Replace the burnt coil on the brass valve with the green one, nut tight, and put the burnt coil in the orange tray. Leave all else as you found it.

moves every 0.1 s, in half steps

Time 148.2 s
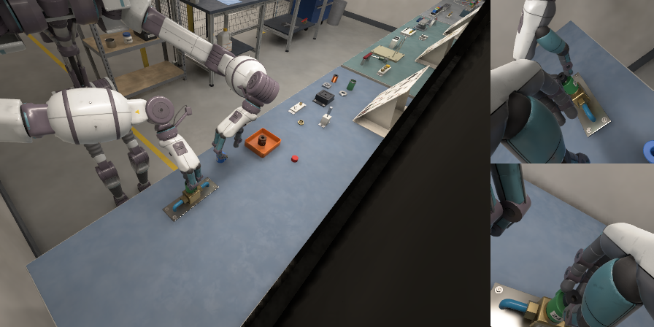C549 R467670379502600501562500421015t516540652i534573654m508578655e345595352 L498661409500600500573500568052t521478653i530406655m506406655e481634523

Rt511532488
hold
hold
R500500500e496528502
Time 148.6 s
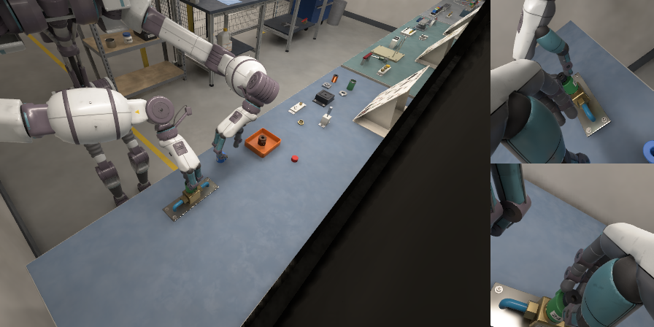C549 R467670379501600501562500421015t517539653i534573654m508577655e345595352 L498661409500600500573500568052t521478653i530406655m506406655e481634523

Rt512532488e490558503
Re488572506
Re488572509
Re490570513
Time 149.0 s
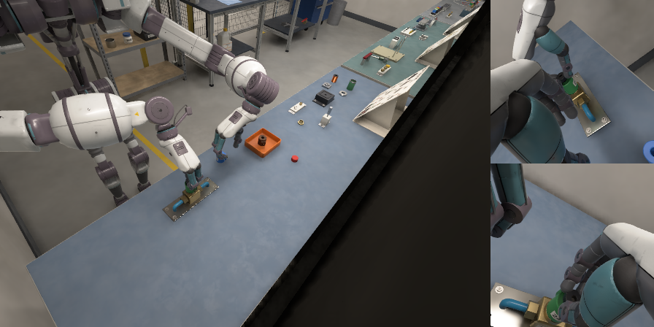C549 R467670379501600501562500421014t524541653i534573654m508578655e343608353 L498661409500600500573500568052t521478653i530406655m506406655e481634523

Re492572514
Rt503530488m500482492e494570518
Re494570521
Re496568525
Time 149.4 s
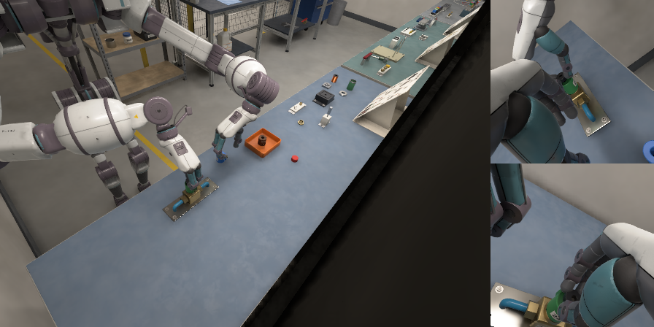C549 R467670379501600501562500421014t524541653i534572654m509578655e342622356 L498661409500600500573500568052t521478653i530406655m506406655e481634523

Re498568526
R497500500e499562527
Re499540517
Rt501530488m498481491
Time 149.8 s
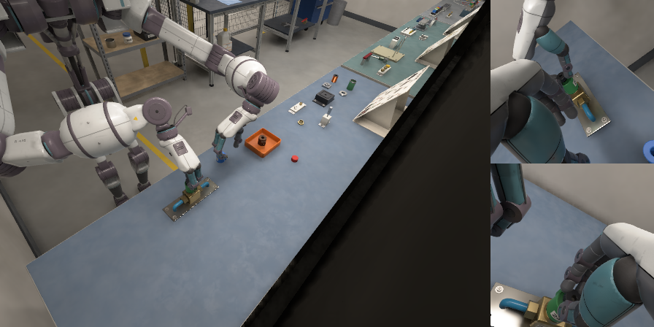C549 R467670379501600501562500421014t524541653i534573654m510578655e341634361 L498661409500600500573500568052t521478653i530406655m506406655e481634523

hold
hold
R495500496500500503500t501518494i499494498m499488495
R495500494500498503500t500503499i500499499m500498499
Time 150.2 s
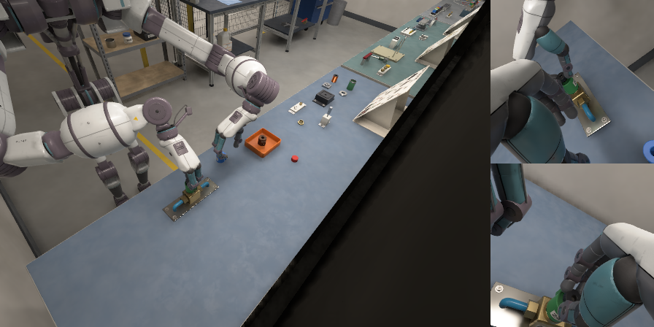C549 R467670379500600501562500422015t524541653i534573654m509578655e341634361 L498661409500600500573500568052t521478653i530406655m506406655e481634523

R495500494499496502500t500499500i499500500m501500500
R496500495499496502500i499500500m501501500
R496500495500492500500t499500500i499500500m500501500
R496500495500484500500t499500500i500500499m500501500
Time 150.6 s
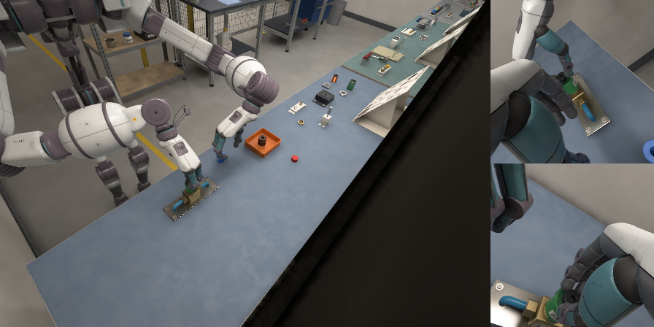C549 R467670378500600500566500425019t525538653i534576654m509580655e341634361 L498661409500600500573500568052t521478653i530406655m506406655e481634523

R495500496500456500500t499497500i500503500m500504500
R497500498500428500500t498493500i500509500m500507500
R498498496501424498500t497492500i499510500m500505500e449476471
R498498496504438498500t497495500m500501500
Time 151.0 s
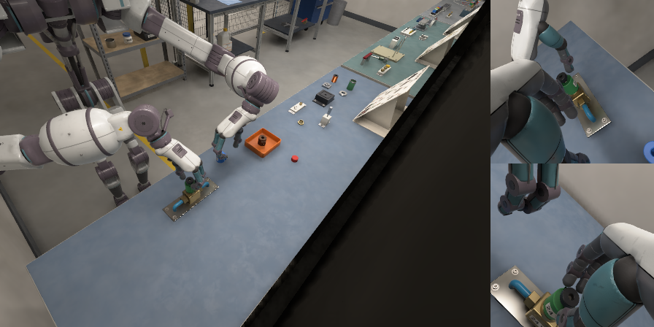C549 R466670377499600499592500461034t523531653i534585654m509586655e333631356 L498661409500600500573500568052t521478653i530406655m506406655e481634523

R501498498504464498500t498499500i500502500
Ri500499501
Rt500501500i500498500
hold
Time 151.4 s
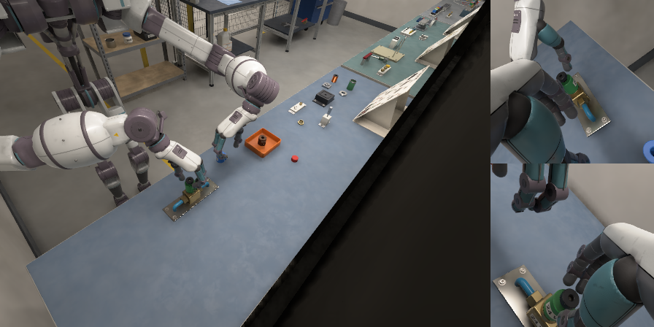C549 R466670378500600500596500471034t521531653i533585655m509585655e331630355 L498661409500600500573500568052t521478653i530406655m506406655e481634523

R497500500500500500500
hold
Rt500504500i500497500m500496500
R502500501t500505500i500496500m500494500
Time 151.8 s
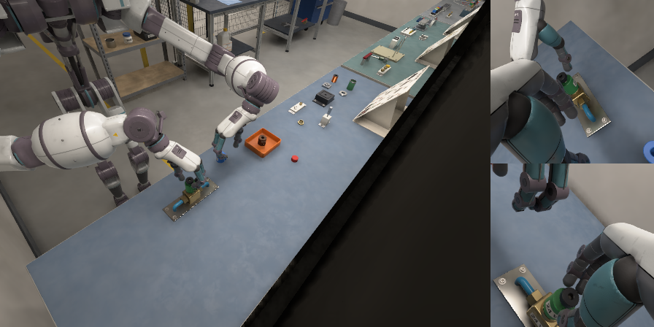C549 R466670377500600500596500471030t521533653i533583654m509583655e330630355 L498661409500600500573500568052t521478653i530406655m506406655e481634523

Rt500505500m500494500
Rt500505500i500496500m500494500
Rt500504500i500496500m500494500
Rt500501500m500494500
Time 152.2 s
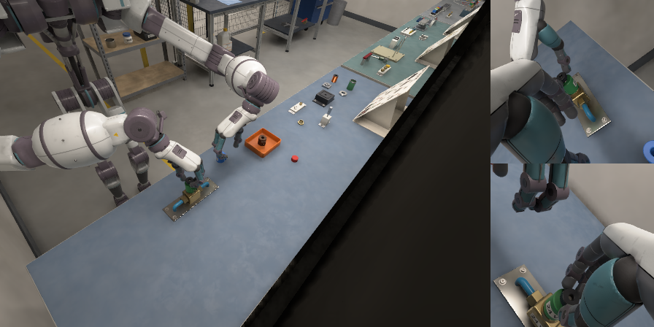C549 R466670378500600500596500471020t522537654i534578655m509576656e330630355 L498661409500600500573500568052t521478653i530406655m506406655e481634523

Rt500501499i500501500m500498499
Rt501514496i499495498m499494496
Rt502526492i499489497m499488494
Rt503529490i498487496m499487494
Rt502525492i498489497m499488495
Rt502522493i498490497m499489496
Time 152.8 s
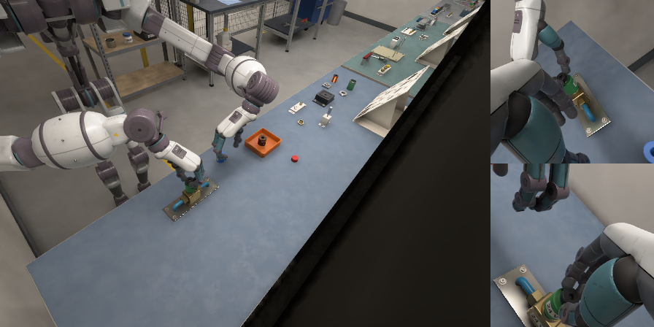C549 R466670378500600500596500471016t522539653i533578654m508574654e330630355 L498661409500600500573500568052t521478653i530406655m506406655e481634523

hold
Rm500490496
hold
R500500500500506500500
R500500500500516500500
R500500500500526500500
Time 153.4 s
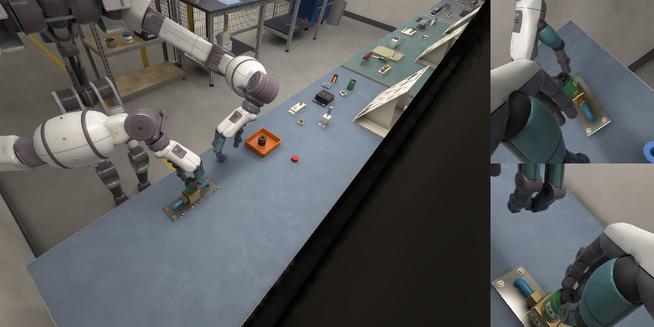C549 R466670378500600500593500464016t522539653i533577654m509574655e331630355 L498661409500600500573500568052t521478653i530406655m506406655e481634523

R500500500500530500500
R500500500499524502500
Rt504524492i498490497m499488495
Rt505527490i498488496m499486493
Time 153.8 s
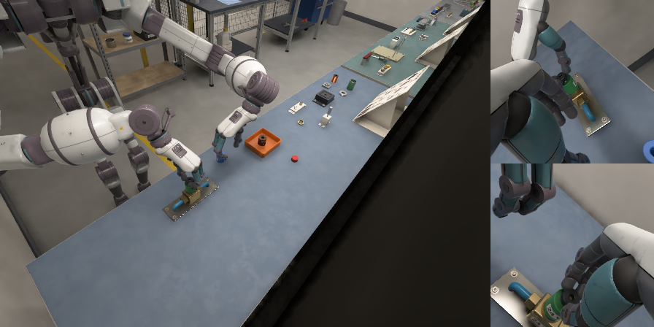C549 R466670378500600500588500452015t519540653i534576654m509575655e333632356 L498661409500600500573500568052t521478653i530406655m506406655e481634523

Rt506530489i498487496m499485493
Rt506531488i498486495m499484492
R501500498500508500500t507531488
R501500498500518500500e510498503
R500500500500526500500
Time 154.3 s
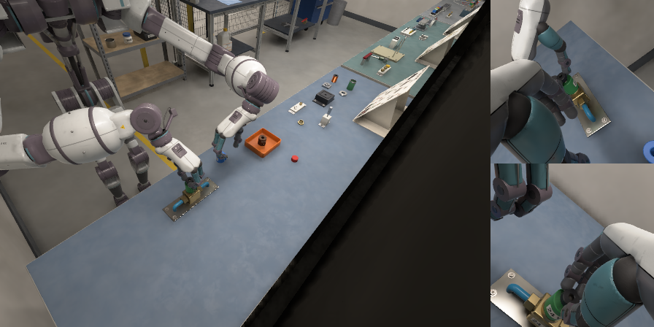C549 R466670378500600500584500445015t519540653i534575654m510575654e334632357 L498661409500600500573500568052t521478653i530406655m506406655e481634523

R500500500500530500500
R498500499500524500500
R500500497499512502500t510531488
hold
